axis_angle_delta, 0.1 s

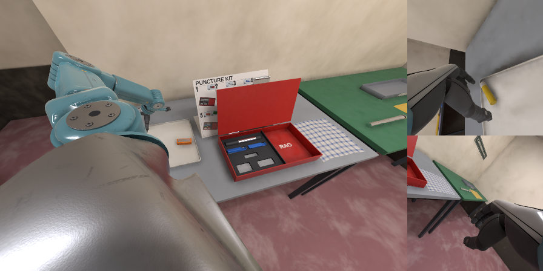R 540 -252 174, 34 3 -94, 94 9 34, 37, tips 15 21 124, 21 73 125, 4 73 125. L 98 691 50, -45 -16 -88, 34 -94 0, 54, tips 15 0 125, 15 -94 126, 7 -43 74. Base. Head 57 49. Camera 103 65 581, 36 55 -75, 84 -54 0

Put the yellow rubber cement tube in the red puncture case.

right position: 0.0 0.0 0.0; gripper: 3.7; thumb: 0.0 0.0 0.0; index: 0.0 0.0 0.0; middle: 0.0 0.0 0.0
left position: -0.4 0.6 -1.4; rotation: 0.13 -0.08 0.99 0.3; gripper: 5.3; thumb: 0.0 0.0 0.0; index: 0.0 0.0 0.0; middle: 0.0 0.0 0.0
base: 0.0 0.0 0.0
head: -0.1 0.0
